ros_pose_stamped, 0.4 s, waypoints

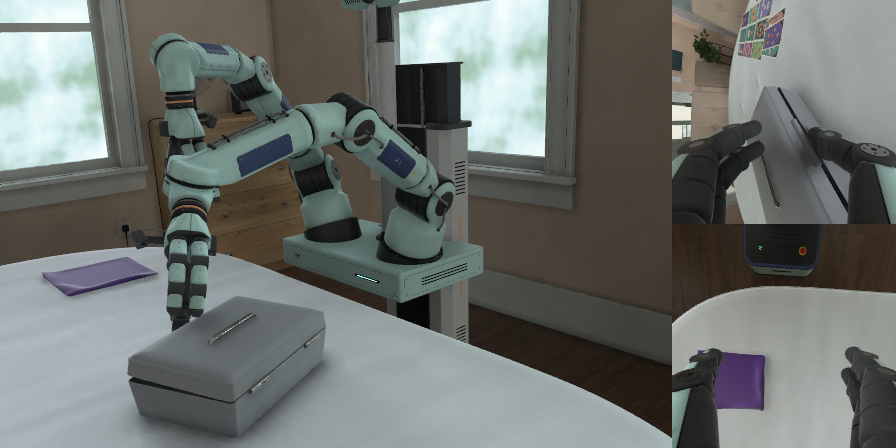R 612 43 190, 0 0 -100, 0 100 0, 152, tips 0 -92 177, 15 90 178, -15 90 178. L 864 509 96, 45 67 -59, -10 -61 -78, 57, tips 0 42 177, 15 -38 178, -15 -38 178. Camera 1224 1332 433, -60 -76 -24, -78 63 -5
right_pose: {position: {x: 0.6125, y: 0.0435, z: 0.1901}, orientation: {x: 0.000, y: 1.000, z: 0.000, w: 0.000}}
right_gripper: {position: 0.1523}
right_thumb: {thumb_x: 0.0000, thumb_y: -0.0918, thumb_z: 0.1767}
right_index: {index_x: 0.0152, index_y: 0.0901, index_z: 0.1782}
right_middle: {middle_x: -0.0152, middle_y: 0.0901, middle_z: 0.1782}
left_pose: {position: {x: 0.8636, y: 0.5087, z: 0.0960}, orientation: {x: -0.878, y: 0.148, z: -0.187, w: 0.415}}
left_gripper: {position: 0.0574}
left_thumb: {thumb_x: 0.0000, thumb_y: 0.0421, thumb_z: 0.1766}
left_index: {index_x: 0.0152, index_y: -0.0381, index_z: 0.1782}
left_middle: {middle_x: -0.0152, middle_y: -0.0376, middle_z: 0.1785}

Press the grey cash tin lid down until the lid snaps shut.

right_pose: {position: {x: 0.6124, y: 0.0434, z: 0.1901}, orientation: {x: 0.000, y: 1.000, z: 0.000, w: 0.000}}
left_pose: {position: {x: 0.8647, y: 0.5069, z: 0.0790}, orientation: {x: -0.872, y: 0.155, z: -0.167, w: 0.433}}
left_gripper: {position: 0.0531}
left_thumb: {thumb_x: 0.0000, thumb_y: 0.0372, thumb_z: 0.1761}
left_index: {index_x: 0.0152, index_y: -0.0375, index_z: 0.1782}
left_middle: {middle_x: -0.0152, middle_y: -0.0379, middle_z: 0.1785}
